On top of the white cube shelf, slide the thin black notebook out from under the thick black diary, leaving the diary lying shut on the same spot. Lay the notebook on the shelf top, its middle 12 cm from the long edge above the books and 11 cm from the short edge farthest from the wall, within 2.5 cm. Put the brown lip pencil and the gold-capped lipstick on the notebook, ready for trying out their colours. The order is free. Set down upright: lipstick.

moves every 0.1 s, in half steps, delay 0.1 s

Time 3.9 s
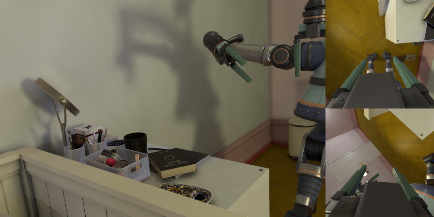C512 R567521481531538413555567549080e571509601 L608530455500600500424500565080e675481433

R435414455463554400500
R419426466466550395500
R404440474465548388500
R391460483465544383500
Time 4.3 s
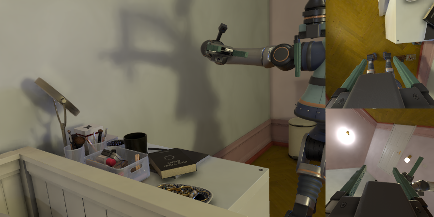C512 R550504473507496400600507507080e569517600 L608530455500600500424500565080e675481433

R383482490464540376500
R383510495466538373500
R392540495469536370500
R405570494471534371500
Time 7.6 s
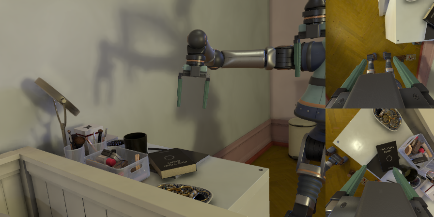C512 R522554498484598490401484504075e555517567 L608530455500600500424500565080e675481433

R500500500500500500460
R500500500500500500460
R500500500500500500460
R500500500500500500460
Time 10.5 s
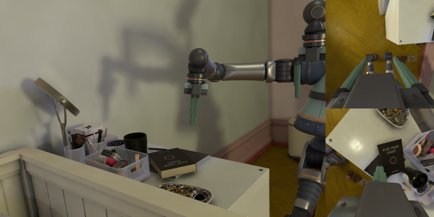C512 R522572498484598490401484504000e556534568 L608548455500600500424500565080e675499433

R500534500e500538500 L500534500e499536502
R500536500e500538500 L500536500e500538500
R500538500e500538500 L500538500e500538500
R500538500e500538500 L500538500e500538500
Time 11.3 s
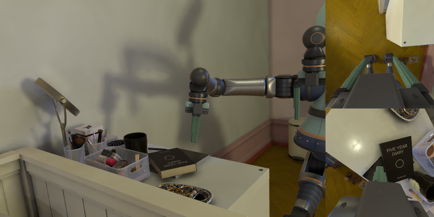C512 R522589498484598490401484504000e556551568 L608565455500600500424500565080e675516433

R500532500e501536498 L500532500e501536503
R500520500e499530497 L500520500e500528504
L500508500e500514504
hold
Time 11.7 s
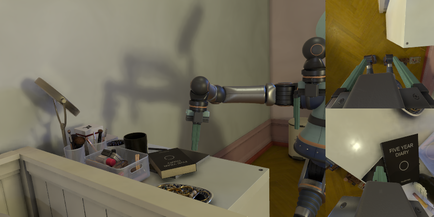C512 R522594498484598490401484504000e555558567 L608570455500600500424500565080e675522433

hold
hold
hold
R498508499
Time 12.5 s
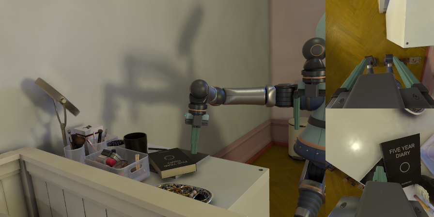C512 R520599497484598490401484504000e555559567 L608570455500600500424500565080e675522433

R492532498
R493526501
R491520500
R493516501
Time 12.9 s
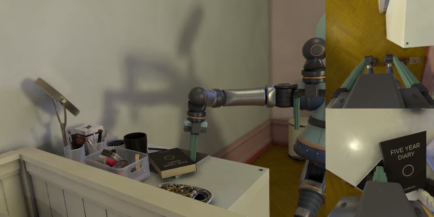C512 R519605497484598490401484504000e555561567 L608570455500600500424500565080e675522433

R496516500
R497516501
R497522501
R497526501
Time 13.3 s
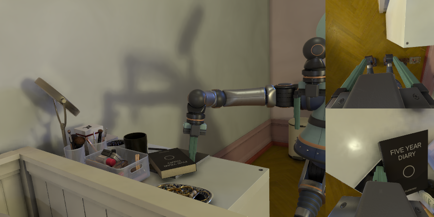C512 R518606497484598490401484504000e555561568 L608570455500600500424500565080e675522433

R497528501
R500530500
R504530500
R509530500
R513530500
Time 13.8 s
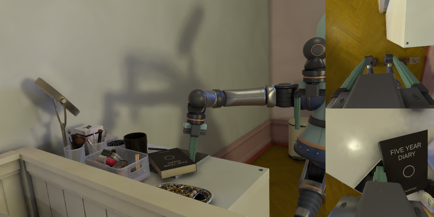C512 R518606497483598489402483504000e555562568 L608570455500600500424500565080e675522433

R518528500
R516528503504500497511
R516528503
R516526503504500497526
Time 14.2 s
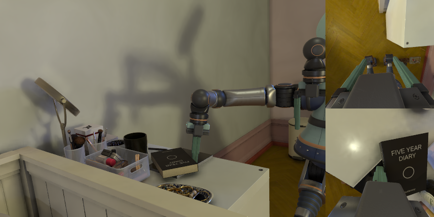C512 R521605497483598489402483504005e556562569 L608570455500600500424500565080e675522433

R515526505
R515526505502500496524
R516526503
R517526502504500497525
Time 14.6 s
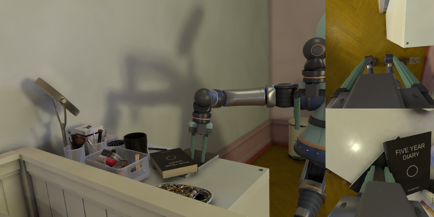C512 R524605497484598489401484505037e556562570 L608570455500600500424500565080e675522433

R514526502
R513526502504500500524
hold
hold
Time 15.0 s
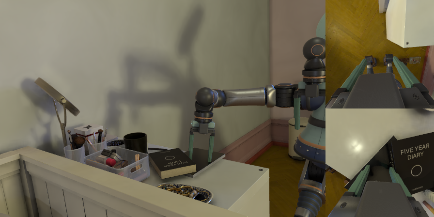C512 R526604497485598489401485505068e556561569 L608570455500600500424500565080e675522433

hold
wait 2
R505528498
R509528495
R510528494503502504500
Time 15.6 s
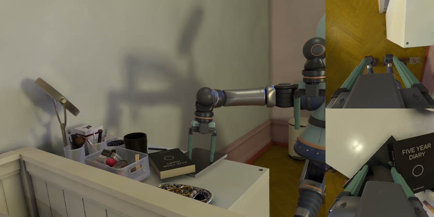C512 R527604496486598489401486505070e556561569 L608570455500600500424500565080e675522433

R505528498503508504505e497500501
R504530495503510504500
R504530495503508504507
R498530504503508504500
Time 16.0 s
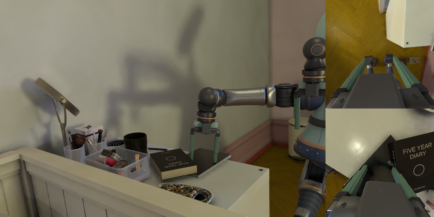C512 R529604494485598490401486510077e555561568 L608570455500600500424500565080e675522433

R496530505
R496530505505504504500
hold
R496530505504502506500
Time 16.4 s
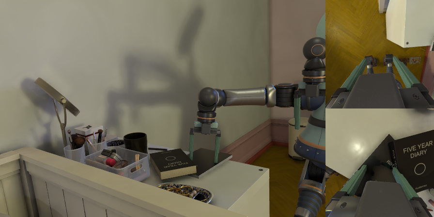C512 R529604495486599490402487512079e555561568 L608570455500600500424500565080e675522433

hold
hold
R496524503
R498518504
R499506502
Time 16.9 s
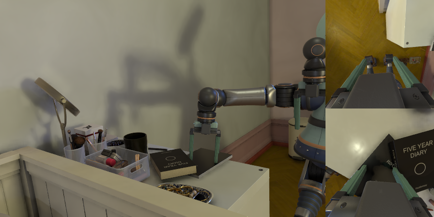C512 R529604495486599491402487512079e555561568 L608570455500600500424500565080e675522433

R502498501
R504494502
R504492500500500504460
R503494495499504502460
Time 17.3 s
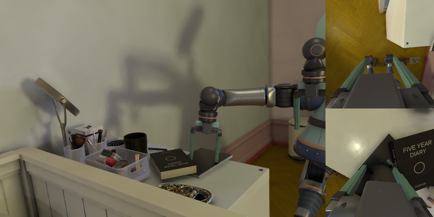C512 R529603495484598492402485513079e555560568 L608570455500600500424500565080e675522433

R504498487500508500460
R511502472500516500460
R519502460502524501460
R522504453502530501460
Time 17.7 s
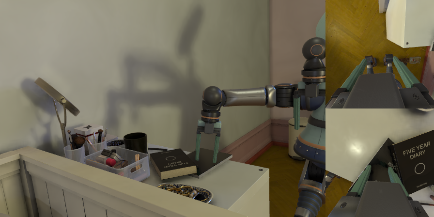C512 R532603489483598494404485524042e555560561 L608570455500600500424500565080e675522433

R522504450500530500460
R521504452500530500467
R521502452500530500500
R514502458499530502500e504490451
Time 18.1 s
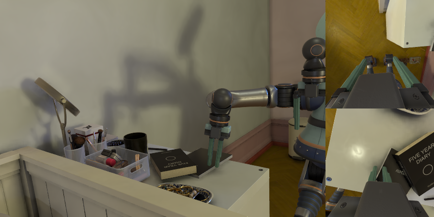C512 R537604479482598498412484546006e555560549 L608570455500600500424500565080e675522433

R504502464499530502500
R483502476500532500500
R460504485500534500500
R451504492498534499500
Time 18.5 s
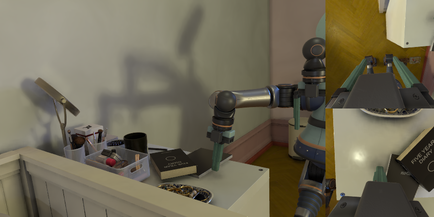C512 R533604473482598503426484566000e556559540 L608570455500600500424500565080e675522433

R448502493497534501500
R448502493499534502500
R452502495499530502500
R462502502499522502500
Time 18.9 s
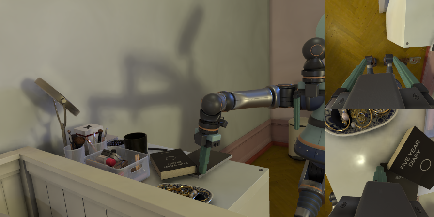C512 R523605471483598507445485582000e558558533 L608570455500600500424500565080e675522433

R473502509500512500500
R482504514500506500500
R489508513
R496516509
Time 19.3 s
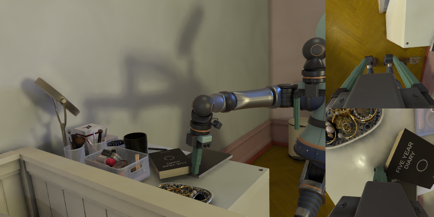C512 R518606473484598508450485586000e558558532 L608570455500600500424500565080e675522433

R497522505
R497528505
R498532504
R499532502
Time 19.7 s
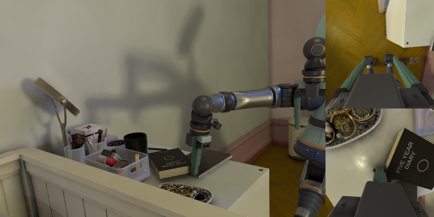C512 R518606473483598506450486586000e558559533 L608570455500600500424500565080e675522433

R501532498
R505532494
R507532490
R509532486
R504532491504500500511
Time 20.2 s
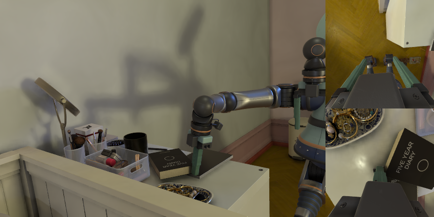C512 R519606472483598507450485586000e558559531 L608570455500600500424500565080e675522433

R508530488
R510528483501500498526
R506530492
R507530490504498497525
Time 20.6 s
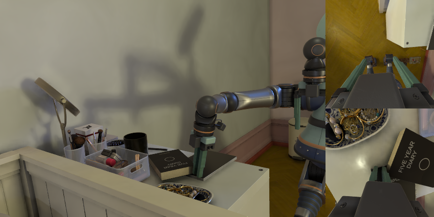C512 R521606469482598507451485586021e559559529 L608570455500600500424500565080e675522433

R509528486
R508528488504500500525
R507528490504500500500
R506528492504498500523
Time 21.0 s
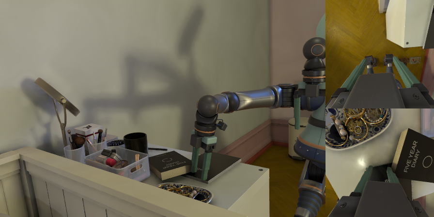C512 R522605467483598506451486586052e560558527 L608570455500600500424500565080e675522433

R505530494
R501530503
hold
hold
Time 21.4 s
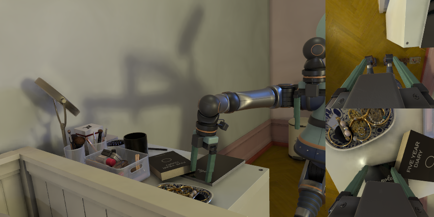C512 R522605466483598505450487586069e560558527 L608570455500600500424500565080e675522433

hold
R501524503
R502518501
R502508501
R503498499506500501500
R503494499
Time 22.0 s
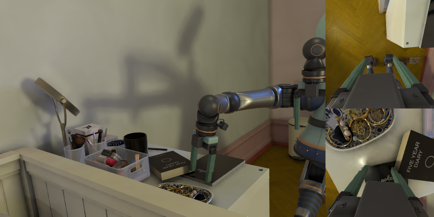C512 R522605466484598507450486586070e560558526 L608570455500600500424500565080e675522433

R504492497502500501460
R502494496502500501460
R503500490502498501460
R507504481499498502460e505492489
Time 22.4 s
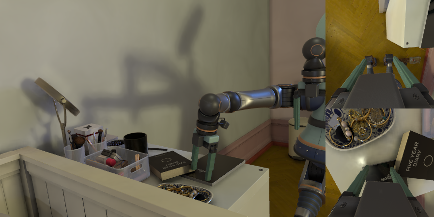C512 R523603465483598508450484585054e561557524 L608570455500600500424500565080e675522433

R510506474498498504460
R509504473498498504460
R503506484499498502500
R490506506499496502500
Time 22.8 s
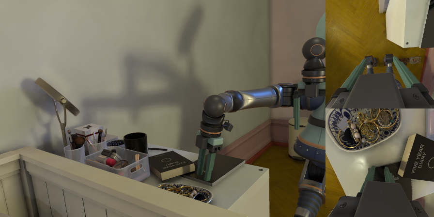C512 R525604460481598507449484585018e563556521 L608570455500600500424500565080e675521433

R476504531
R471504542497498501500
R471506542496498503500
R473508538
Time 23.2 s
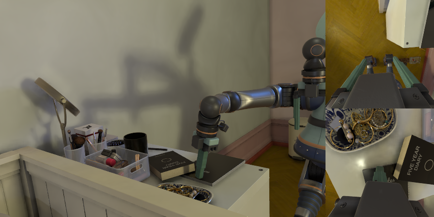C512 R520605466480598505448485584000e559558529 L608570455500600500424500565080e675521433

R477510533
R484518524
R491528514502498501500
R497534507
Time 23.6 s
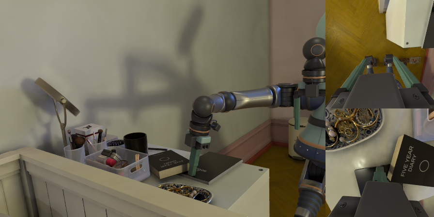C512 R516606472478598504447485584000e557559534 L608570455500600500424500565080e675521433

R497538507
R497540505
R499540502
R502540496
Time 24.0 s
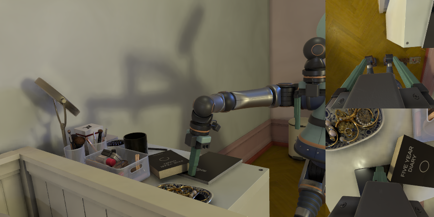C512 R516606472478597503447485584000e557559534 L608570455500600500424500565080e675521433

R503540493
R508538488
R510538485502500496512
R507536490504502497500
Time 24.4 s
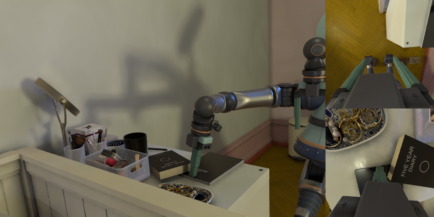C512 R517606469478597503447485583000e558559532 L608570455500600500424500565080e675521433

R507536490504502497527
R510534485
R508534488504500497540
R505532494504500497540
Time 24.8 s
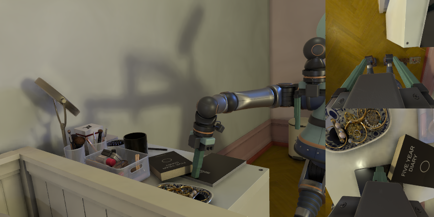C512 R518606468478597504448485584004e559559530 L608570455500600500424500565080e675521433

R510532489503500499540
R505532494504500500540
R504532495505500498540
R504534495505500498540
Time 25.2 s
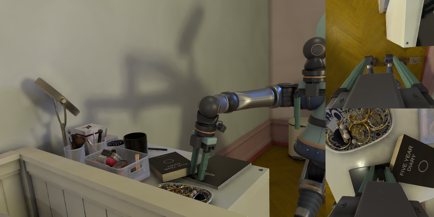C512 R520605466478598503448486584039e559559529 L608570455500600500424500565080e675521433

R504534497505500498533
hold
hold
hold
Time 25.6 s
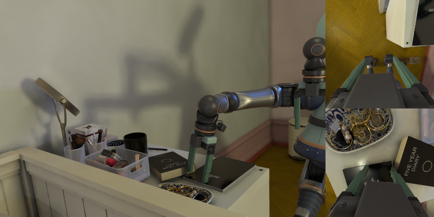C512 R520605465479598502448488584070e559559529 L608570455500600500424500565080e675521433

hold
hold
R502530501
R502522501
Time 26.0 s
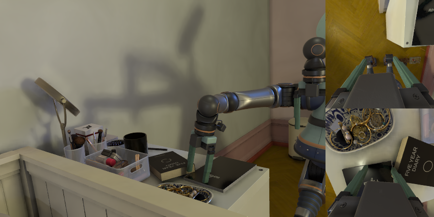C512 R520605465479598501448488584070e559559529 L608570455500600500424500565080e675521433

R503510499
R501498498
R501494498
R503492499504500502482
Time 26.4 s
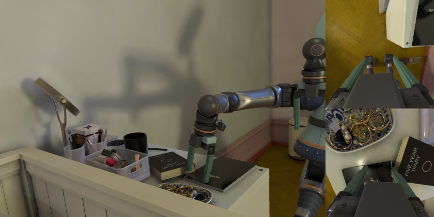C512 R520604465479598504447485584072e560558527 L608570455500600500424500565080e675521433

R502496501502498501500
hold
R503502504501498498500
R505504507501496498500
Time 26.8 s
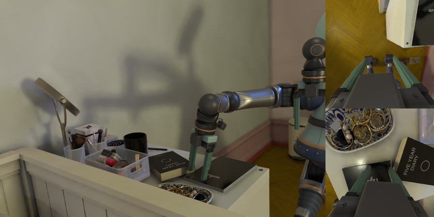C512 R520604465479598505446485583054e560557527 L608570455500600500424500565080e675521433

R505504507501496498500
R504504506504496497500
R504504506504496497500
R505504507502496496500
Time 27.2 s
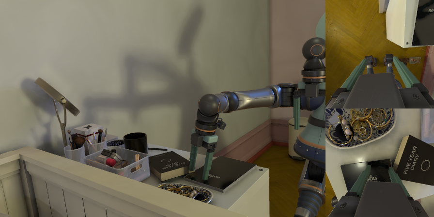C512 R521604467481598506443484581054e559558528 L608570455500600500424500565080e675521433

R505506509e496494509
R503510508501498498500e497500507
R499516506e497506505
R497526507
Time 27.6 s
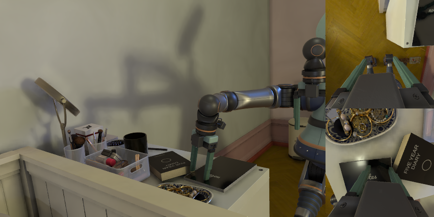C512 R522605468482598505442485580054e559558530 L608570455500600500424500565080e675522433

R497532507
R497536507
R497536505
R501536503
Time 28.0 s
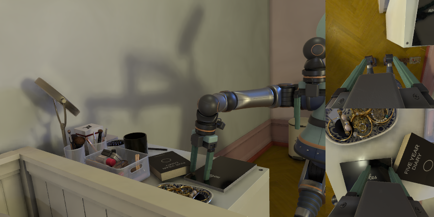C512 R522605468483598503442488580053e558558531 L608570455500600500424500565080e675522433

R503536499
R504536495
R505536494
R508536493509498500509
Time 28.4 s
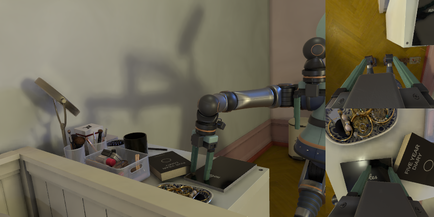C512 R523605466483599503441488580053e559558530 L608570455500600500424500565080e675522433

R501534503
R501534503508500502516
R503534499
R497534507508502502511
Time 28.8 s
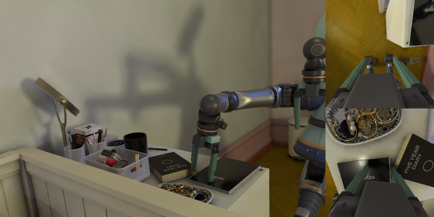C512 R524605466483599503441488580068e559558529 L608570455500600500424500565080e675522433

hold
hold
hold
hold
hold
